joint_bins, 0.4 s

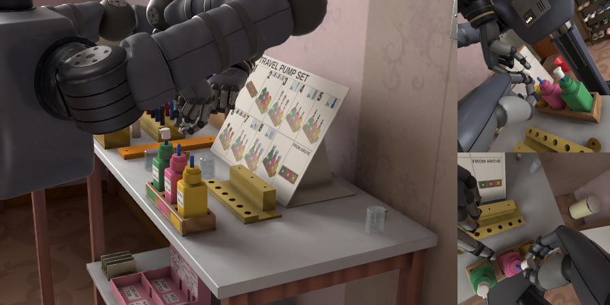R joints 109 19 -97 119 -77 97 -11, 376 -33 1015, -11 33 -94, 29 -89 -35, 10, tips 15 33 124, 24 59 125, 6 56 125, -10 42 58, -22 40 53. L joints 93 5 -113 45 160 -108 -118, 490 17 981, -35 -14 -93, 85 36 -38, 0, tips 33 -78 95, 29 -110 122, 5 -41 64, -10 -38 59, -22 -37 55. Torso joints 675. Base. Camera -430 -1013 1413, 65 68 -34, 73 -68 1

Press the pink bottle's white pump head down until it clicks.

128 125 126 129 126 128 131 0 128 128 128 128 128 128 128 128 128 128 128 128 128 128 128 129 128 127 129 129 129 127 0 128 128 128 128 128 128 128 128 128 128 128 128 128 128 128 128 128 128 128
